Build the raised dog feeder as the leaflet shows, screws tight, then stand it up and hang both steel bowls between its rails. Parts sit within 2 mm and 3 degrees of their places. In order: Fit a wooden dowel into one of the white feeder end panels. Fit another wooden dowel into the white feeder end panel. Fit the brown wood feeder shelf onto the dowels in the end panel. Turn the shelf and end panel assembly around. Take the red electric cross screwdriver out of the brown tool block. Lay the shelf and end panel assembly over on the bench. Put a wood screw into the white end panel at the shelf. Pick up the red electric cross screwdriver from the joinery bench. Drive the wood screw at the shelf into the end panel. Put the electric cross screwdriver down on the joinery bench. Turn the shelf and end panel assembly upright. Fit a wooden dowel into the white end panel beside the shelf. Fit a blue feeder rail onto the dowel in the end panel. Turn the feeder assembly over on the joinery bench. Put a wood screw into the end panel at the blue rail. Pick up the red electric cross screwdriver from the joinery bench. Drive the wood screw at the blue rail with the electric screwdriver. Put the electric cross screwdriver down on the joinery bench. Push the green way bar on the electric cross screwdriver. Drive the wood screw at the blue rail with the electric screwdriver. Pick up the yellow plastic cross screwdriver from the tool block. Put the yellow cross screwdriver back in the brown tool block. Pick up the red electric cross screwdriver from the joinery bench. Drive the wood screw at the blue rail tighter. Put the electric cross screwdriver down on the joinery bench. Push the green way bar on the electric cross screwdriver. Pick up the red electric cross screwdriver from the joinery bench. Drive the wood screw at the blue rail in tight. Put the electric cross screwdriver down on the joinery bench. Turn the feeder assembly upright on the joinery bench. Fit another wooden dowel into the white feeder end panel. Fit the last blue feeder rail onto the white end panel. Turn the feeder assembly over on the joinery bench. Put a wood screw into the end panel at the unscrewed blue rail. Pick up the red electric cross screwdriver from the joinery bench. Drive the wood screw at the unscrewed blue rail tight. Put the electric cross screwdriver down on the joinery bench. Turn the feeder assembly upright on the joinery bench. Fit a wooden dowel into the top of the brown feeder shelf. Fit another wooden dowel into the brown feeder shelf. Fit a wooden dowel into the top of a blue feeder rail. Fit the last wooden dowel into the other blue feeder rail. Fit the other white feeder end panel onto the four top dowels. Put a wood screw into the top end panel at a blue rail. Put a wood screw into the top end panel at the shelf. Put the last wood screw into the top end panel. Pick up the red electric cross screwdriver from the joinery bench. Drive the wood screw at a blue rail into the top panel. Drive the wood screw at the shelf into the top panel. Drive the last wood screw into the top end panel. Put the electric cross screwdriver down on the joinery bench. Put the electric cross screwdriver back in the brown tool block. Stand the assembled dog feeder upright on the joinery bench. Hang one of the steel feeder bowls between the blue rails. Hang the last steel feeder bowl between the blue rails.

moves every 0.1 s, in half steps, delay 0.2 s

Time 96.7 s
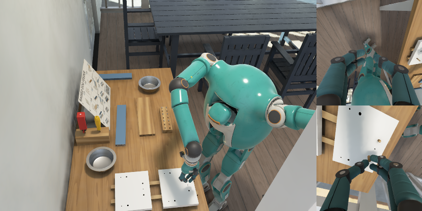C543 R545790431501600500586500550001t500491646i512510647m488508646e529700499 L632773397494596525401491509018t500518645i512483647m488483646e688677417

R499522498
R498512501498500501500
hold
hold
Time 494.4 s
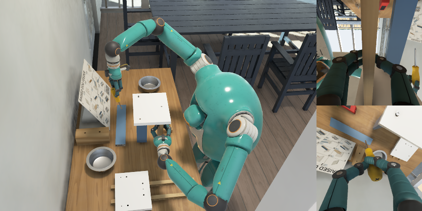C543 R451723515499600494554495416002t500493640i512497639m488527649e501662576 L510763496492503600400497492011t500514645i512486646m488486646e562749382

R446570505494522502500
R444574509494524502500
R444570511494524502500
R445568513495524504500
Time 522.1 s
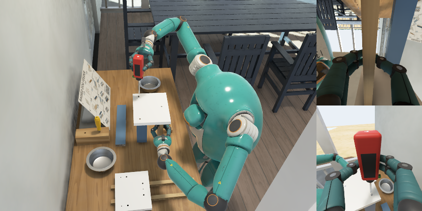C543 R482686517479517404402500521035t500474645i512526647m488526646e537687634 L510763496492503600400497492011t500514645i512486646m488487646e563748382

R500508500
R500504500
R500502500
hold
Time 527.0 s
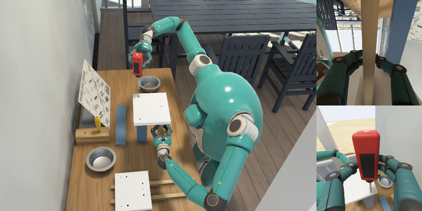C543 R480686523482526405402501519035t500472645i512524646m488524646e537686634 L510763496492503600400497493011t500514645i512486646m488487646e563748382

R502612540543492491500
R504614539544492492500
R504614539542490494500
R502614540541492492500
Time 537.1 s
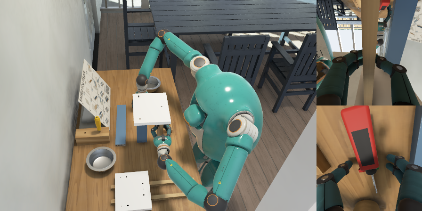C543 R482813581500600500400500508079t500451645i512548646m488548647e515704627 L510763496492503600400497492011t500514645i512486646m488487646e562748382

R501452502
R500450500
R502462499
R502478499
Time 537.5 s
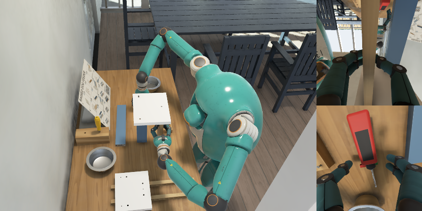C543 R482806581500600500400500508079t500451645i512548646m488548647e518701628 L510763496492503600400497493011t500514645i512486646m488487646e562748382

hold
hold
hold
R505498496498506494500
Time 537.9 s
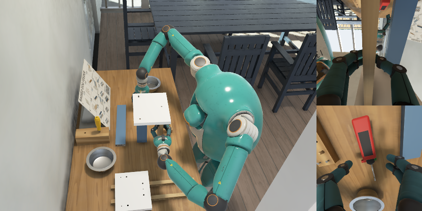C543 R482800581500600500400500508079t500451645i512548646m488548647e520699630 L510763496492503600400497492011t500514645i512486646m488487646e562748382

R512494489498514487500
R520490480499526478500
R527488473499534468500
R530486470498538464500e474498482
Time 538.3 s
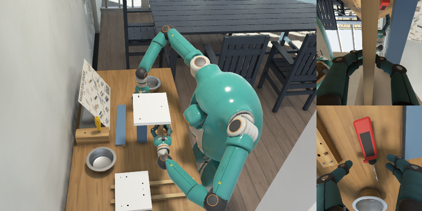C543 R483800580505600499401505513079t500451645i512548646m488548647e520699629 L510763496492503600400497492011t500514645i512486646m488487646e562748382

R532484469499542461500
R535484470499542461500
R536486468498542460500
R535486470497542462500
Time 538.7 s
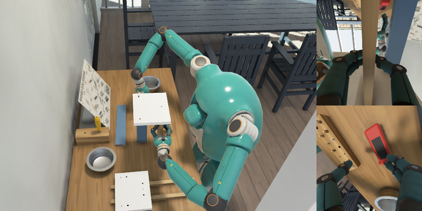C543 R490796574529596494413529539079t500451645i512548646m488548647e514699625 L510763496492503600400497492011t500514645i512486646m488487646e563748382

R534484468497542462500
R530480466499540461500
R527474463499542461500
R522466459498542460500
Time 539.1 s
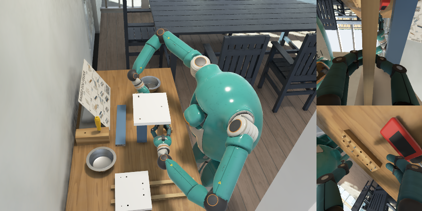C543 R499792566553582478445553564079t500451645i512548646m488548647e511702623 L510763496492503600400497492011t500514645i512486646m488487646e563748382

R520462456498542460500
R518462454497540462500
R518462454497540462500
R520462453498540460500e506496505
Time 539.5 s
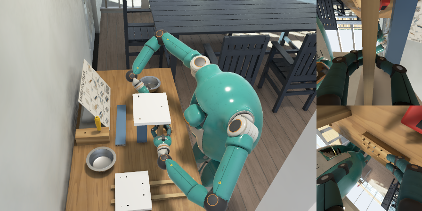C543 R504785558564566461480564574079t500451645i512548646m488548647e511704623 L510763496492503600400497492011t500514645i512486646m488487646e563748382

R520460453498542460500
R516460454498542460500
R509466458498540460500
R492472466498540460500
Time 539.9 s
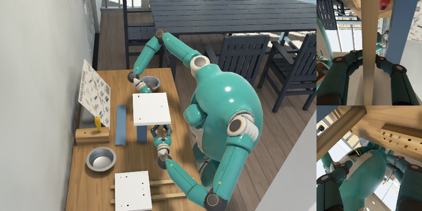C543 R508776547566546440522565573079t500451645i512548646m488548647e512704624 L510763496492503600400497492011t500514645i512486646m488487646e563748382

R475478473498540460500
R460484480498540460500
R451488481496538458500
R448488483495538459500
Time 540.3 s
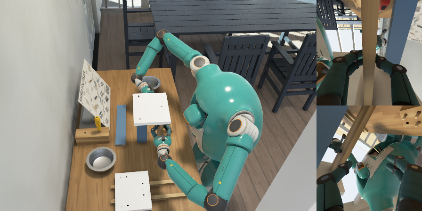C543 R506769539556526421560552560079t500451645i512548646m488548647e514705626 L510763496492503600400497492011t500514645i512486646m488487646e563748382

R448488483495540459500
R448488483498540460500e500506500
R453490483499536461500e500502500
R459490485497532465500e501502502
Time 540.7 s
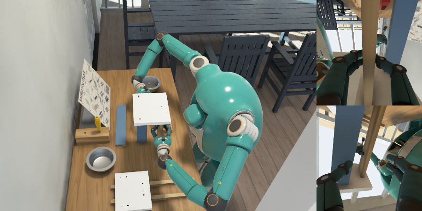C543 R495766534536509407588530537079t500451645i512548646m488548647e513709626 L510763496492503600400497493011t500514645i512486646m488487646e563748382

R467494489497526472500
R478494494499518481500
R486494495500512490500
R493498498499506496500
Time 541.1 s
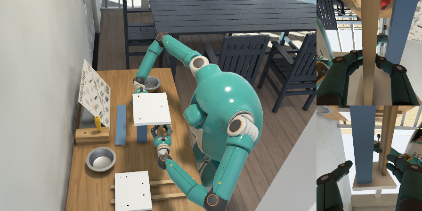C543 R485764531515501401599506515079t500451645i512548646m488548647e513709626 L510763496492503600400497493011t500514645i512486646m488487646e563748382

hold
hold
hold
hold
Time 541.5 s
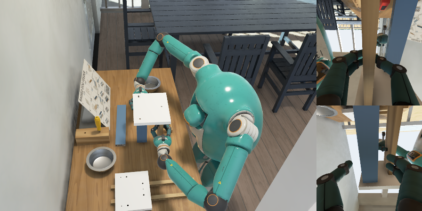C543 R483764531509500400600501509079t500451645i512548646m488548647e514709627 L510763496492503600400497492011t500514645i512486646m488487646e563748382

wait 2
R500500493
R500500483
R502502466499500498500
R503502453
R503502453
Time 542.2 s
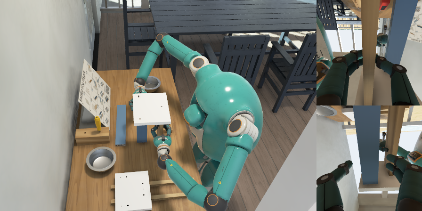C543 R483764527509500400600500509079t500451645i512548646m488548647e512711625 L510763496492503600400497492011t500514645i512486646m488487646e563748382

R504500458
R503500470
R503498483
R501500494
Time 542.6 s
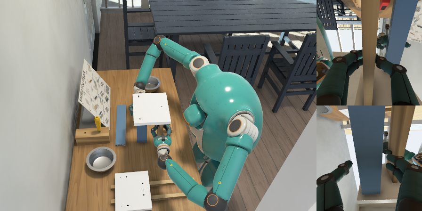C543 R484764518510499400600500510079t500451645i512548646m488548647e509713622 L510763496492503600400497492011t500514645i512486646m488487646e563748382

hold
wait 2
Rt500507500i500494500m500495500
hold
Rm500495500
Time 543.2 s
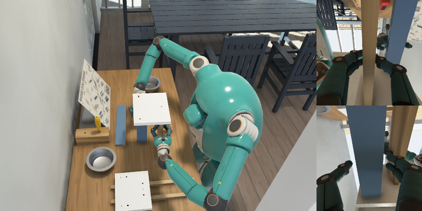C543 R484764517509500400600500509079t500451645i512548646m488548647e508714622 L510763496492503600400497492011t500514645i512486646m488487646e563748382

Rt500505500i500495500m500495500
Rt500504500i500495500m500495500
Rt500505500i500495500m500495500
Rt500505500i500495500m500495500
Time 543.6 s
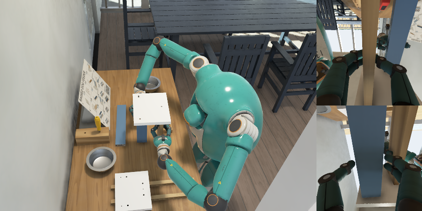C543 R484764517509500400600500509065t500459645i512541646m488542647e508714622 L510763496492503600400497492011t500514645i512486646m488487646e563748382

Rt500505500i500495500m500495500
Rt500499500i500500501m500495500
Rt500507499i500495499m500494499
Rt500523495i500482497m500483497
Rt500538486i500471492m500472492
Rt500540484i500468491m500469491
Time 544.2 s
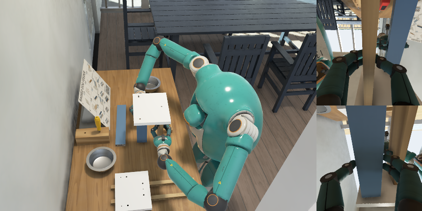C543 R484764517509500400600500509056t500463645i512537646m488536647e508714622 L510763496492503600400497492011t500514645i512486646m488487646e563748382

Rt500541483i500467490m500467490
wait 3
R500500500500498500500
R500500500500496500500
R500500500500496500500
R500500500500496500500
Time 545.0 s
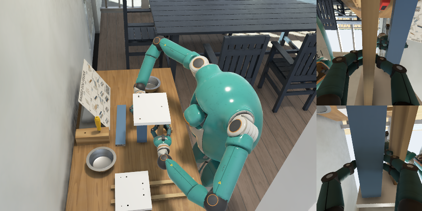C543 R484764517510500400600500510053t500466645i512536646m488536646e508714622 L510763496492503600400497493011t500514645i512486646m488487646e563748382

R500500500500496500500
hold
hold
hold
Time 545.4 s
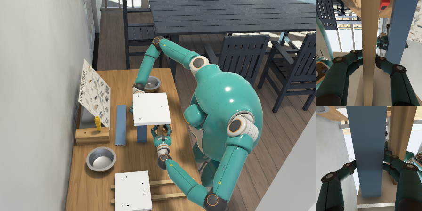C543 R484764517512500401599500512053t500466645i512536646m488536646e507714621 L510763496492503600400497493011t500514645i512486646m488486646e563748382

hold
hold
R500500500500498500500
R500500500500496500500
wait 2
Rt500531490i500474494m500474494
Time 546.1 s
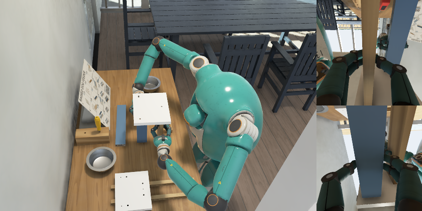C543 R484764517514500401599500514053t500466645i512536646m488536646e507714621 L510763496492503600400497492011t500514645i512486646m488486646e563748382

Rt500511498i500491499m500491499
Rt500499500i500501500m500501500
Rt500498500i500502500m500502500
Rt500497500i500503500m500503500
Rt500497500i500504500m500504500
Rt500487500i500511500m500511500
Rt500489500i500509500m500509500
Rt500492500i500506500
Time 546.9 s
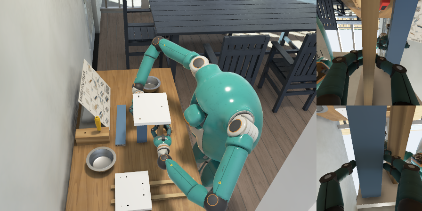C543 R484764517514500401599500514062t500461645i512540646m488540647e507714621 L510763496492503600400497492011t500514645i512486646m488486646e563748382

hold
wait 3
R500500503
R500500507
R497500522
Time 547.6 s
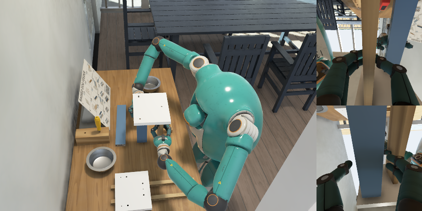C543 R484764517514500401599500514080t500451645i512548647m488548647e507714621 L510763496492503600400497493011t500514645i512486646m488487646e563748382

R494500536
R496500538e509488508
R497500530
R497500517
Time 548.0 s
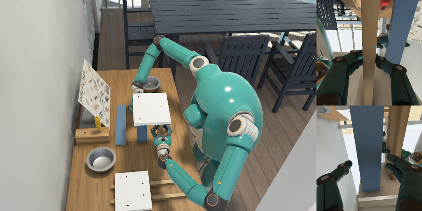C543 R483764523514500401599500514080t500451645i512548647m488548647e509713623 L510763496492503600400497493011t500514645i512486646m488487646e563748382

hold
hold
hold
R509504506499494506500t500506500i500495500m500495500
R521508515498486514500
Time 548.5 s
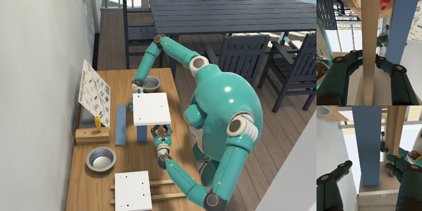C543 R483764526514500401599500514080t500451645i512548647m488548647e510711623 L510763496492503600400497493011t500514645i512486646m488487646e562749382

R536514528498474524500i500495500m500495500
R550518538498464534500t500505500i500495500m500495500
R556520543498460538500t500500501i500499500m500499500
R558520545497460540500t500510499i500492499m500492499
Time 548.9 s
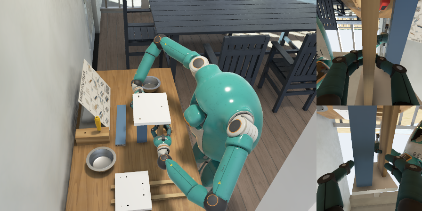C543 R487766529524500403596510524070t500456645i512544647m488544647e510712623 L510763496492503600400497493011t500514645i512486646m488487646e562749382

R560520545497458540500t500502500i500498500m500497500
R559520543497456540500t500510499i500492500m500492500e502486499
R558520542497456540500t500497500i500501500m500501500e502482499
R552520541497456540500
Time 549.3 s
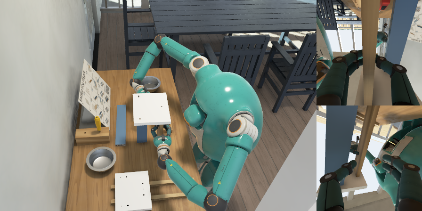C543 R500770539550510414578537550058t500463645i512538646m488538646e511711624 L510763496492503600400497493011t500514645i512486646m488486646e562749382

R536524536498456538500i500503500m500503500
R515522527498456538500
R497524520498456538500
R486524518500456537500
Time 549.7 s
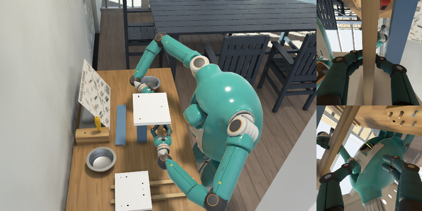C543 R511775548570526433545557569061t500460645i512538646m488538646e511708624 L510763496492503600400497492011t500514645i512486646m488487646e563748382

R480526517500454537500
R481526514499456536500e475490473
R481526514498456538500
R483526515498456538500
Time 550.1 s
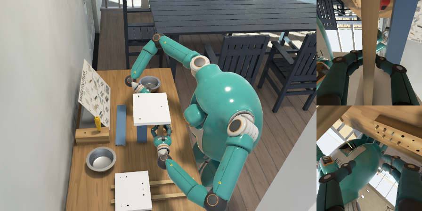C543 R510781553578547458502565576062t500460645i512539646m488539646e506708620 L510763496492503600400497493011t500514645i512486646m488487646e563748382

R485526516500456537500
R483526517500456537500
R482524516498454538500
R482524516497454537500
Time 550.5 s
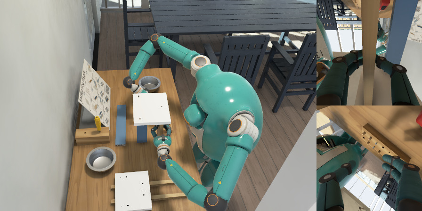C543 R506788557572567482460561569062t500460645i512539646m488539646e503706615 L510763496492503600400497493011t500514645i512486646m488487646e563748382

R476518518497454537500
R469512518499456536500e502480499
R463508520500456537500
R458504521500454537500
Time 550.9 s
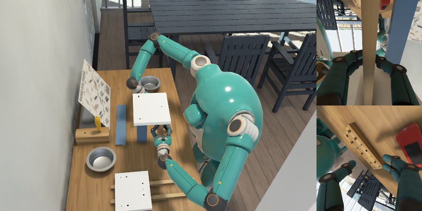C543 R501793561553585502425545548062t500460645i512539646m488539646e502704615 L510763496492503600400497493011t500514645i512486646m488487646e563748382

R457502522498454538500
R458504521499456536500
R463504517500462530500
R469504515499468526500
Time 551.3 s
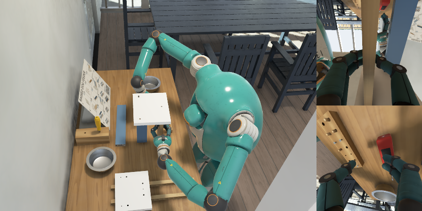C543 R491795566524596515404521518062t500460645i512539646m488539646e504700616 L510763496492503600400497493011t500514645i512486646m488487646e563748382

R478502511499478518500
R488500507500488510500
R495500504499494506500
R498502501500498503500
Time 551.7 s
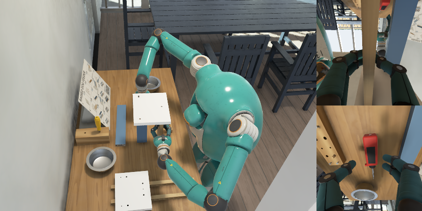C543 R484795569501599517400502493062t500460645i512539646m488539646e507699619 L510763496492503600400497493011t500514645i512486646m488487646e563748382

hold
R500500500
hold
hold
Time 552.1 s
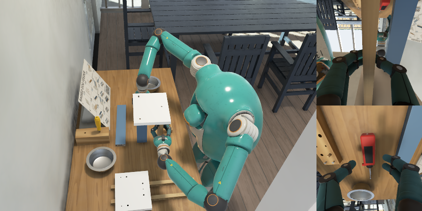C543 R483795569498599517400500492062t500460645i512539646m488539646e508699619 L510763496492503600400497493011t500514645i512486646m488487646e563748382

hold
R501514504
R502530509
R502550513
R499564516500498500500e485524489
R499562513
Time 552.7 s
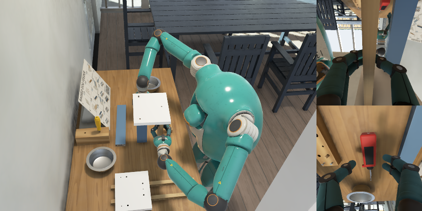C543 R483801571499599517400500492062t500460645i512539646m488539646e507702619 L510763496492503600400497492011t500514645i512486646m488487646e563748382

R500548510
R500530507
R500516503
R500506500
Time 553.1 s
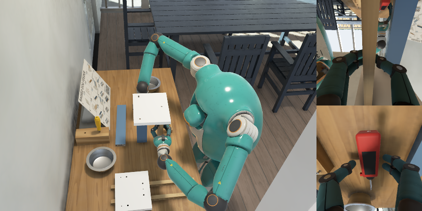C543 R483812573499599517400500491062t500460645i512539646m488539646e504706617 L510763496492503600400497493011t500514645i512486646m488487646e562748382

hold
hold
Rt500505500i500495500m500495500
hold
Rt500505500i500495500m500495500
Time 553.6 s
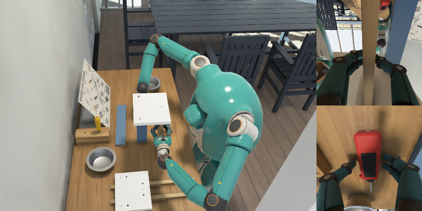C543 R483813573499599517400500491062t500460645i512539646m488539646e504707617 L510763496492503600400497493011t500514645i512486646m488487646e562748382

Rt500505500i500495500m500495500
Ri500495500m500495500
Rt500504500i500495500m500495500
Rt500504500i500495500m500495500
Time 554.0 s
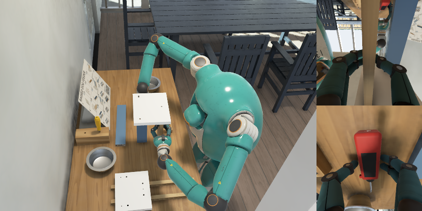C543 R483813573499599517400500491049t500466645i512533646m488533647e504707617 L510763496492503600400497493011t500514645i512486646m488487646e562748382

Rt500504500i500495500m500495500
Rt500504500i500495500m500495500 Lm500529484
Rt500504500i500501500m500500499
Rt500506499i500495499m500495499
